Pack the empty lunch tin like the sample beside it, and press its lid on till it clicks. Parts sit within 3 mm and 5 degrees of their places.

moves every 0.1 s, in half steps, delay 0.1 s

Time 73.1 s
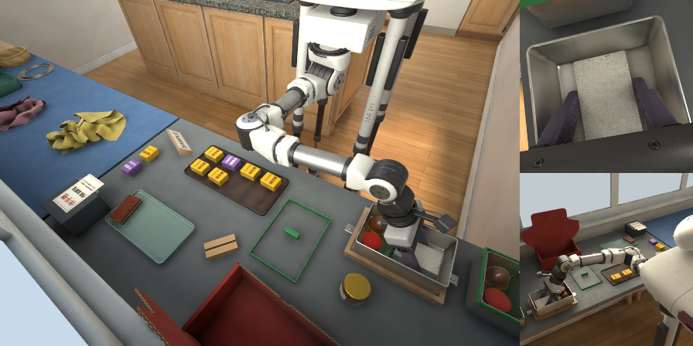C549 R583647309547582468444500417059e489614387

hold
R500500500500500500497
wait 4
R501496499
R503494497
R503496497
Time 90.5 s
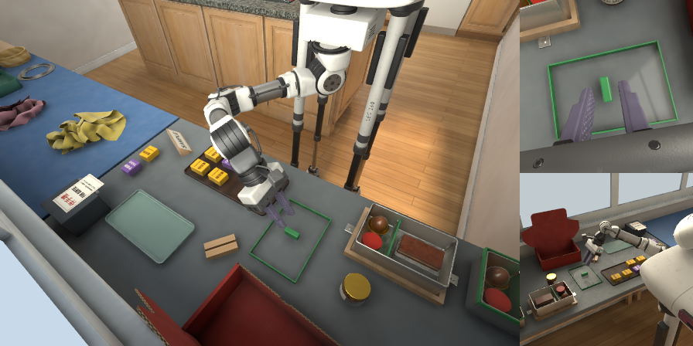C549 R508631327547582467444500417028e463618428

hold
R500504500
R507524501
R513546501
R514554499
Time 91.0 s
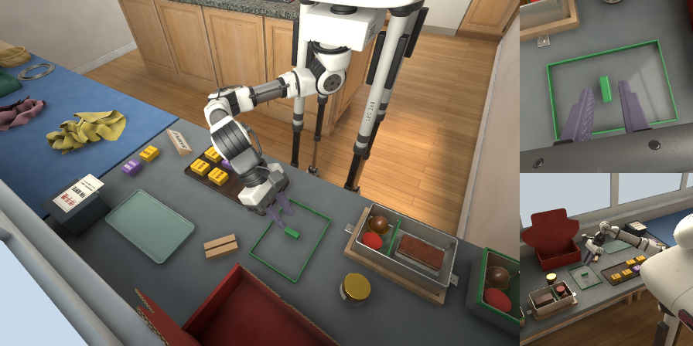C549 R509635327547582468444500417028e463620429

R513552498501502499500
R512544495
R511536494
R507526495
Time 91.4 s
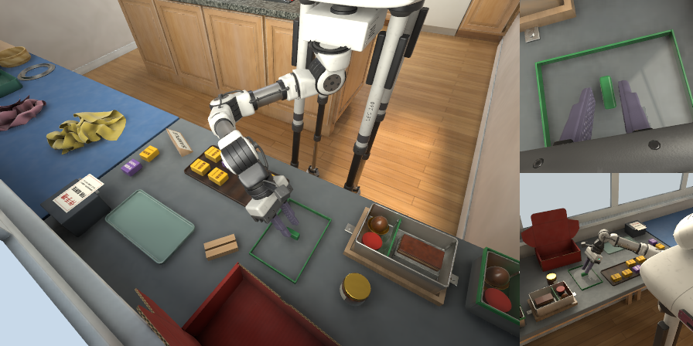C549 R512645326548582468443501418028e464625429

R505518497
hold
hold
hold
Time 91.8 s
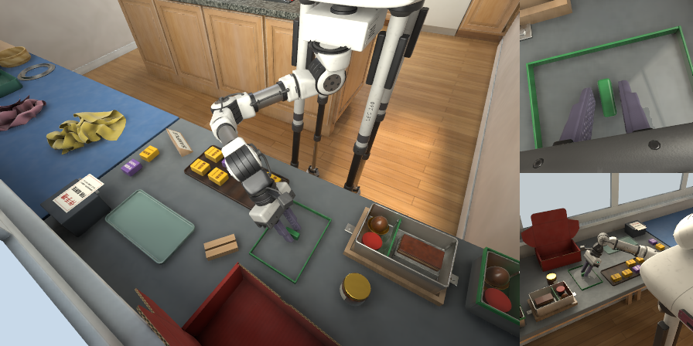C549 R513648326548582468443500418028e464626429

R500500500500500500472
hold
hold
hold
hold
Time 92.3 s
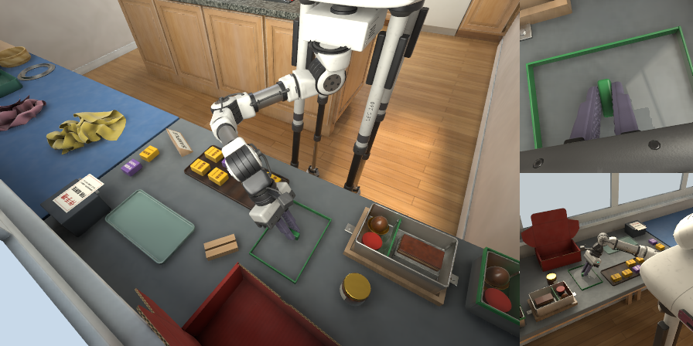C549 R513648326548582468443500418013e464626429

hold
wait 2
R500480500
R500460500
R500444500
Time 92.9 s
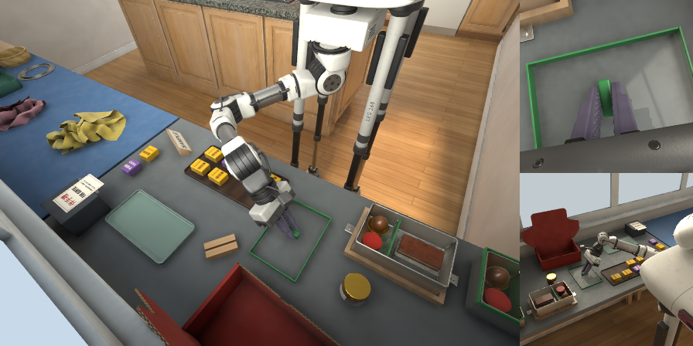C549 R513644326548582468443501418013e464624428

R503442500500502500500
R511448497500506500500
R518456495500512500500
R524464494500516500500
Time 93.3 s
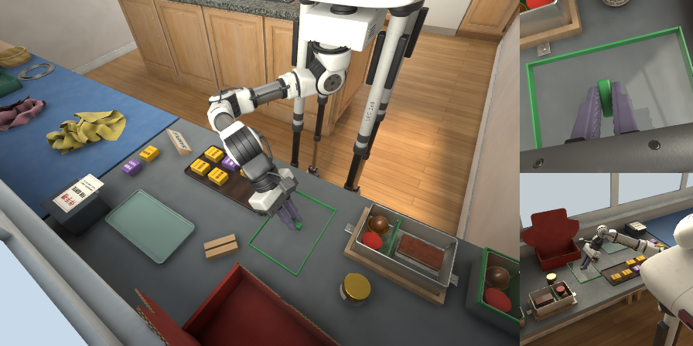C549 R515634325546582466440501420013e464618426

R527466494500520500500
R536462492500526500500
R548454489497532500500
R553454489497536500500
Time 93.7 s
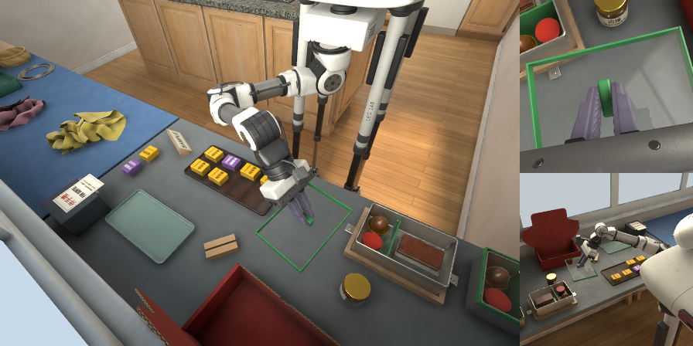C549 R521627324540582459428501430013e464613426

R553456489500538500500
R553462489500538500500e516446474
R553466489500538500500
R553472492499538499500
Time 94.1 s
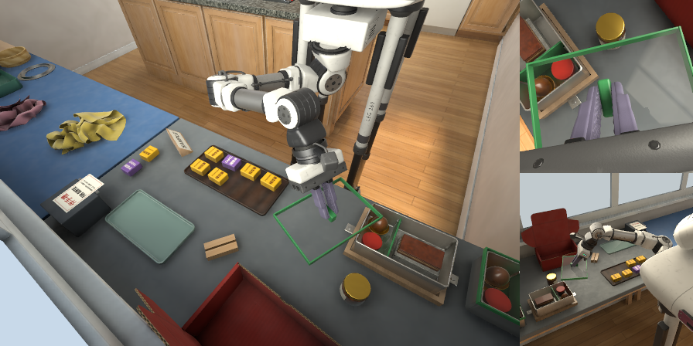C549 R532618322527582450412500452013e466601422

R552476490499540499500
R553482492500540500500
R553486492500538500500
R553490492500538500500
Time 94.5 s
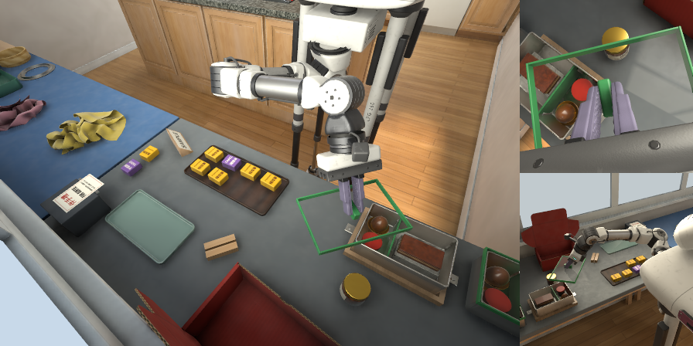C549 R543614320512582444402500479013e472589415

R552496493500538500500
R552500493500538500500e549472442
R552504493500538500500e550496432
R552510493499538499500e554516425
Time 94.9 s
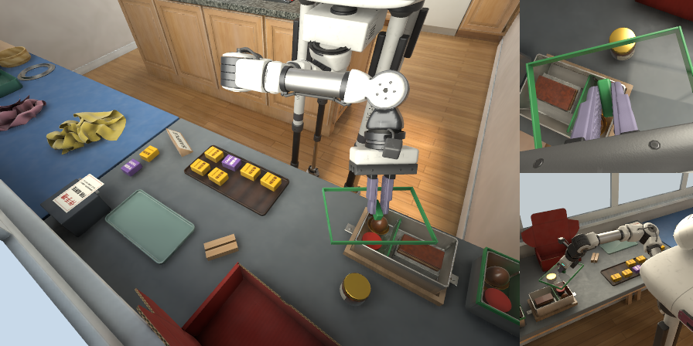C549 R555614318494582443400500510013e484579401

R554516494499538499500e561512429
R554520494500538500500e567496437
R552522496500538500500e572488444
R549524496500538500500e572488449
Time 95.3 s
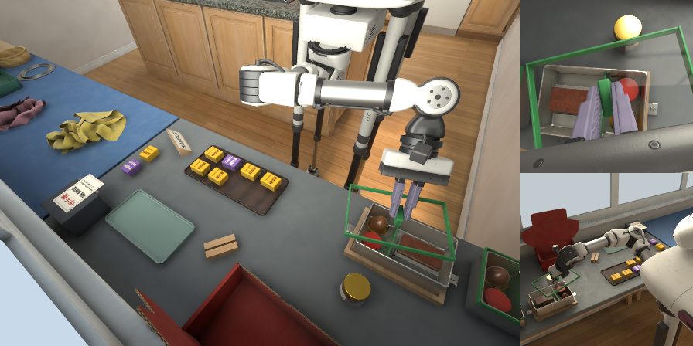C549 R565617317481582446406500533013e494580390

R547528496500534500500
R538522497500526500500
R528516499499518501500
R513508501499510499500
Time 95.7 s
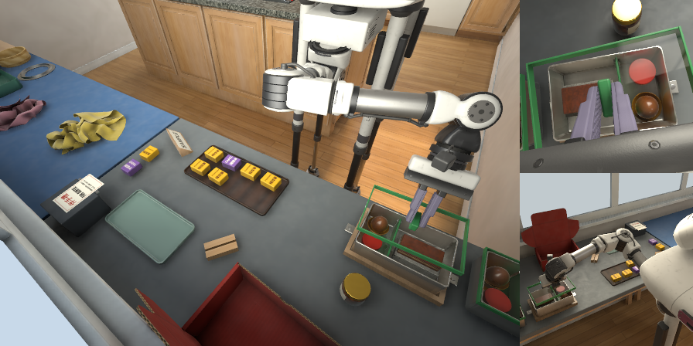C549 R574622316468582452416500555013e510579380

R504504501
R500500500500500500500
hold
hold
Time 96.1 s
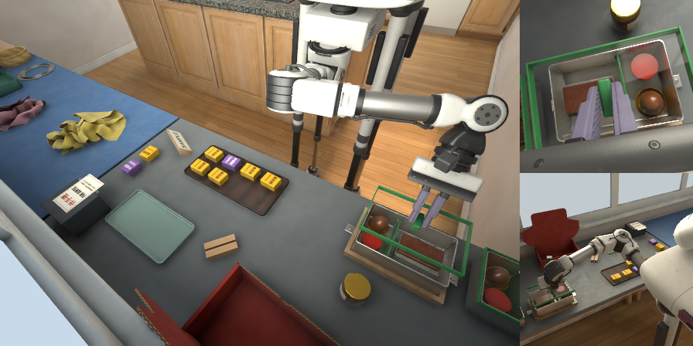C549 R575623317468582452417500556013e510579380

R491518489
R485536481
R486546482
R494540492
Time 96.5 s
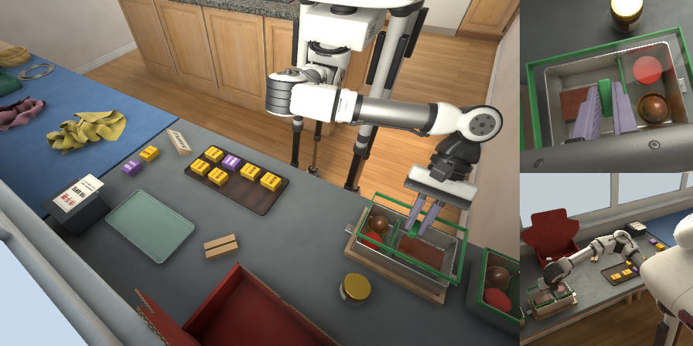C549 R573629314468582453417500556013e509582379

R500528497
R500516500
R500508500
hold
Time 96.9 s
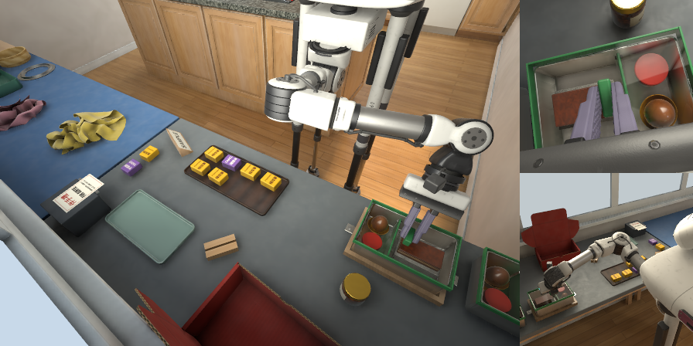C549 R573633313468582452417500556013e509584378

hold
hold
hold
R500504500
R500510500501500499500
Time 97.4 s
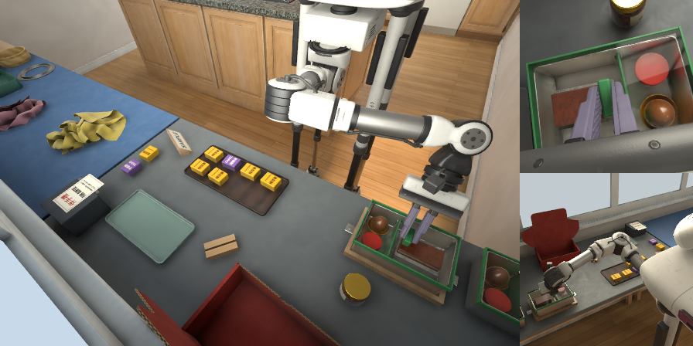C549 R573634313468582452417500556013e509584378

R500516500
R500518500
R501524501503500500500
R500528500504500498500
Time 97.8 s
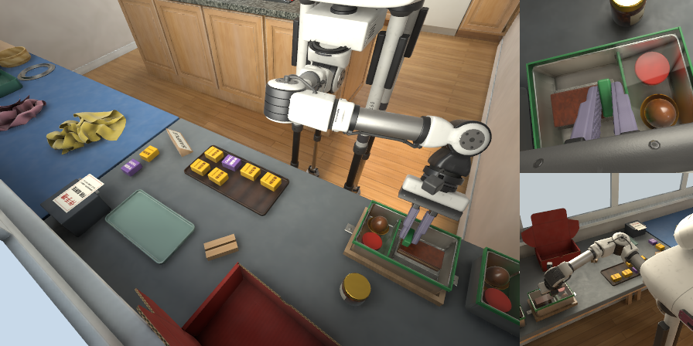C549 R573634313468582452417501556013e509585378

R500530500
R499532501
hold
R500532500
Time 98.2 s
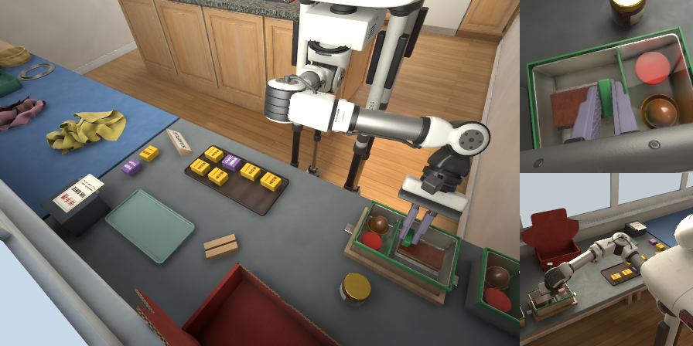C549 R573635313468582452417501556014e509585378

R500528500505500497500
hold
R500524500
R500514500504500498500
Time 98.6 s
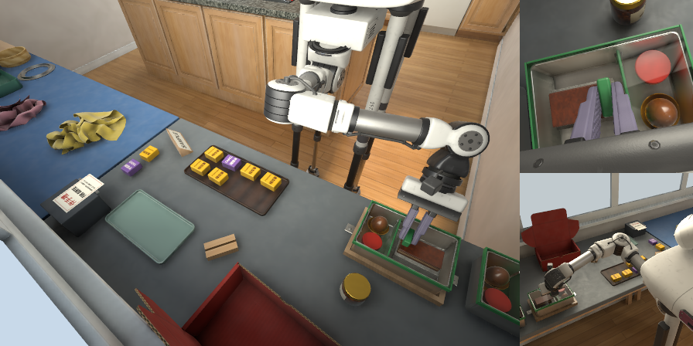C549 R573635314468582452417501556013e509585378

R500504500501500501500
R500500500
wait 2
R500500500501500501510
R500500500501500501509
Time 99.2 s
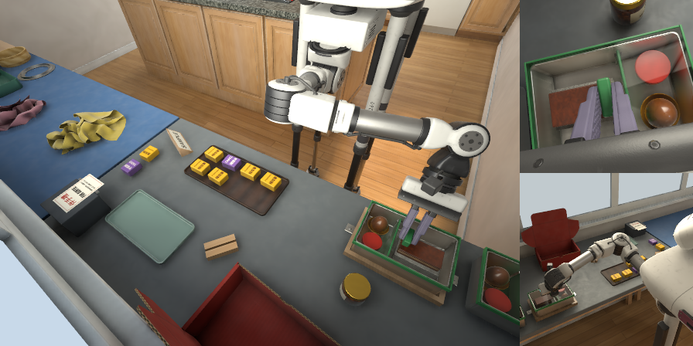C549 R573635314468582452417500556013e509585378

hold
hold
hold
hold
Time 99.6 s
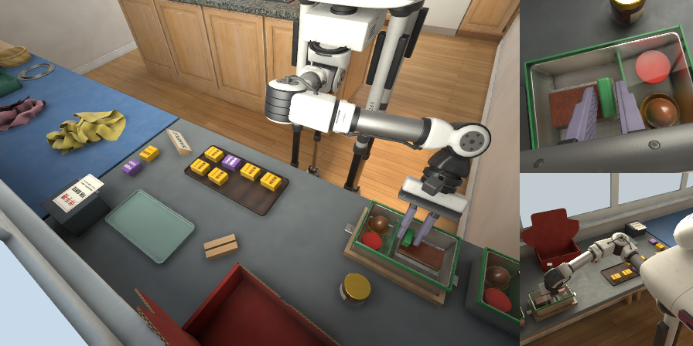C549 R573635314468582453417500556022e509585378

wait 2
R505480507
R509456516
R515440525
R514436532499500499528
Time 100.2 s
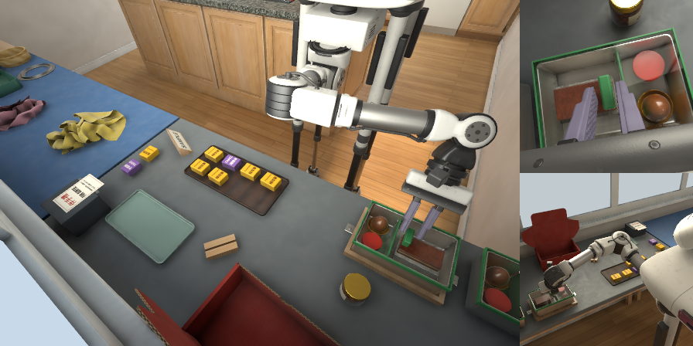C549 R574629316468582453417500556022e510582379

R506434551
R492432571501500499500
R485434583
R483440584
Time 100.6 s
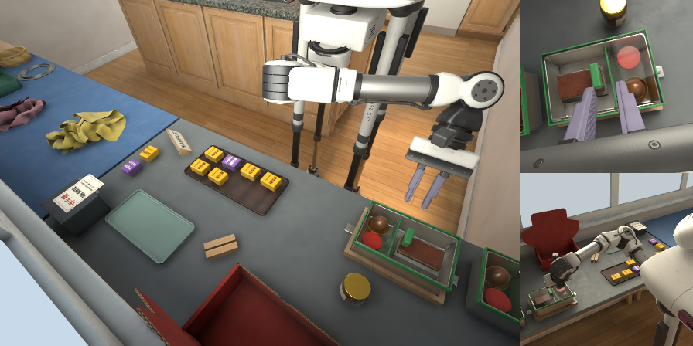C549 R574615328469582452417500556027e508575383

R487454569
R490470547e485490516
R493486523
R498496509
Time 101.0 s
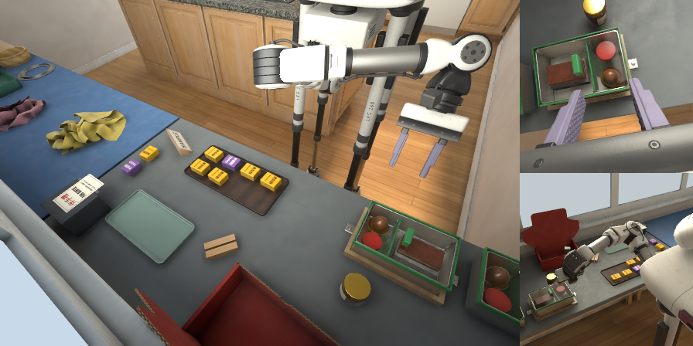C549 R572607340469582452417500555050e503570389

hold
hold
hold
hold
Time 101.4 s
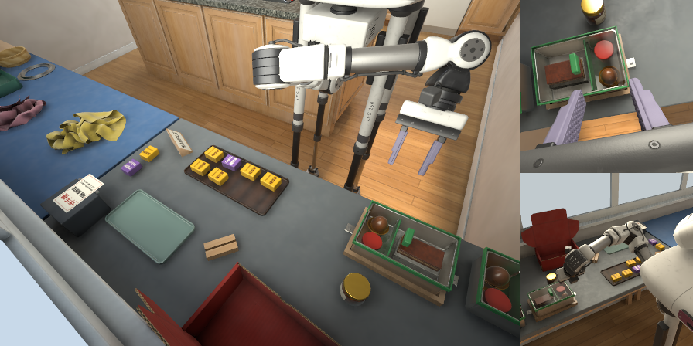C549 R571606341468582453417500556050e503570389

hold
hold
hold
hold
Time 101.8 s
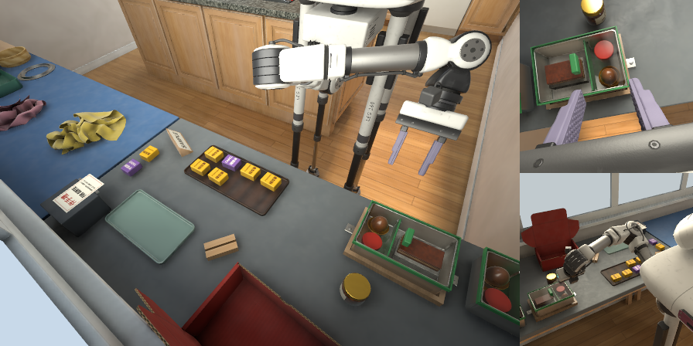C549 R571606341468582453417500556050e503570389

hold
hold
hold
hold
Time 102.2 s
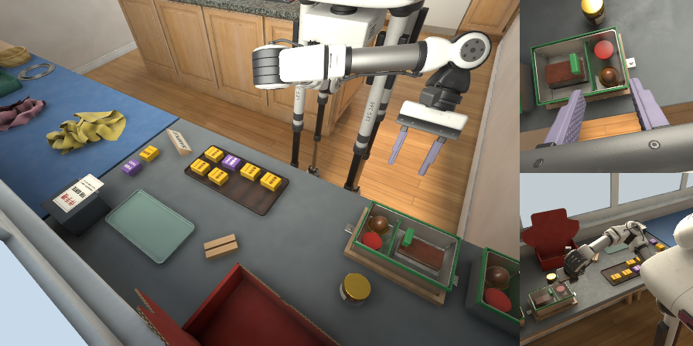C549 R571606341468582453417500556050e503570389

done
